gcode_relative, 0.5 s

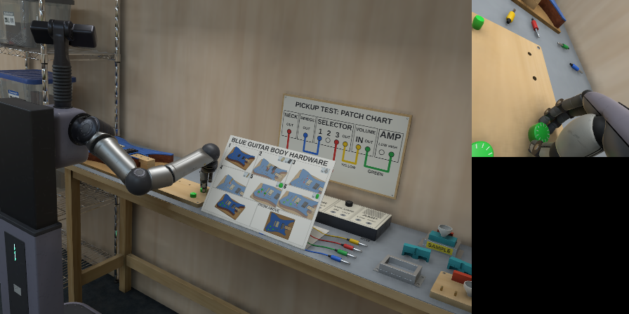R 378 -425 31, 0 0 -100, 78 63 0, 18, tips 13 22 104, 20 54 105, 5 52 105, -8 34 54. Base. Camera -936 -1417 655, 80 52 -28, 56 -82 8

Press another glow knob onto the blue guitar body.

G91 G1 X0.5 Y47.8 Z39.6 A0.0 B0.0 C0.0 S2.5
M100 (thumb) -0.4 1.8 -0.9
M100 (index) -0.4 -2.1 -1.1
M100 (middle) 0.2 -1.5 -0.3
M100 (ring) 0.0 0.4 -2.6
